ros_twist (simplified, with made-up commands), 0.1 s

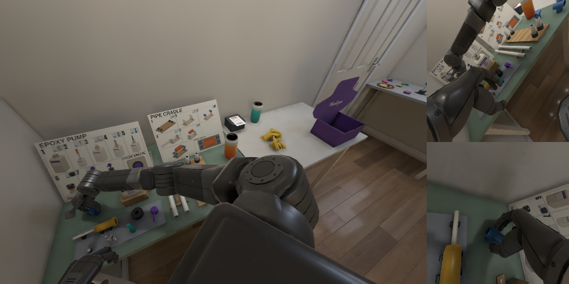R 639 -50 45, 0 0 -100, 91 42 0, 39, tips 15 20 124, 24 74 125, 7 74 125, -10 40 66, -21 39 60. L 329 26 138, 9 -15 -98, -49 85 -17, 35, tips 15 -22 124, 24 -72 126, 6 -72 125, -10 -40 66, -21 -39 59. Base. Head -59 42. Camera 35 -71 706, 38 -64 -67, -86 -51 0

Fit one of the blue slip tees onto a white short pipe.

right_twist: {linear: {x: 0.000, y: 0.000, z: 0.000}, angular: {x: 0.04, y: -0.08, z: -0.09}}
right_gripper: {position: 0.020}
right_thumb: {thumb_x: 0.000, thumb_y: 0.060, thumb_z: 0.000}
right_index: {index_x: 0.000, index_y: -0.060, index_z: 0.000}
right_middle: {middle_x: 0.000, middle_y: -0.050, middle_z: 0.000}
right_ring: {ring_x: 0.000, ring_y: 0.000, ring_z: 0.000}
right_little: {little_x: 0.000, little_y: 0.000, little_z: 0.000}
left_twist: {linear: {x: 0.000, y: 0.000, z: 0.000}, angular: {x: 0.00, y: 0.00, z: 0.00}}
left_gripper: {position: 0.035}
left_thumb: {thumb_x: 0.000, thumb_y: 0.000, thumb_z: 0.000}
left_index: {index_x: 0.000, index_y: 0.000, index_z: 0.000}
left_middle: {middle_x: 0.000, middle_y: 0.000, middle_z: 0.000}
left_ring: {ring_x: 0.000, ring_y: 0.000, ring_z: 0.000}
left_little: {little_x: 0.000, little_y: 0.000, little_z: 0.000}
cmd_vel: {linear: {x: 0.000, y: 0.000}, angular: {z: 0.00}}
head: {pan: 0.00, tilt: 0.00}
